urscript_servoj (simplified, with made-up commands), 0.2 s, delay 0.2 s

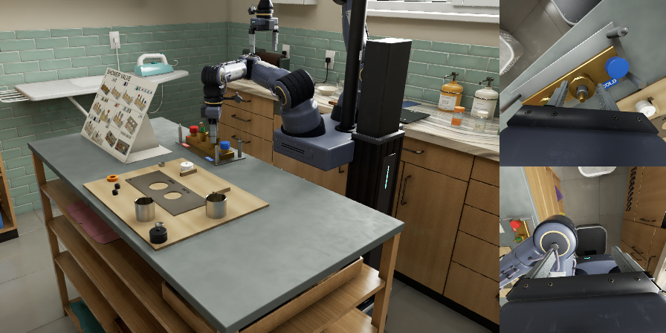R joints -50 31 0 74 -13 90 51, 371 70 346, 0 0 -100, 0 -100 0, 110. L joints -13 91 -116 128 83 93 112, 256 410 67, 1 0 -100, -75 66 0, 55. Torso joints 562. Base. Camera -947 1272 563, 70 -60 -38, -65 -76 1
right: servoj([-0.8686, 0.5471, -0.0041, 1.2939, -0.2226, 1.5722, 0.8952])
right: rq_move(0)
left: servoj([-0.2265, 1.5819, -2.0295, 2.2361, 1.4561, 1.6216, 1.9623])
left: rq_move(126)
set_torso([0.562])
set_base([0.000, 0.000, 0.0000])

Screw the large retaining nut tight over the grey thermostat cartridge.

left: servoj([-0.2264, 1.5814, -2.0297, 2.2370, 1.4562, 1.6210, 1.9598])
left: rq_move(170)
set_base([0.000, 0.000, 0.0001])
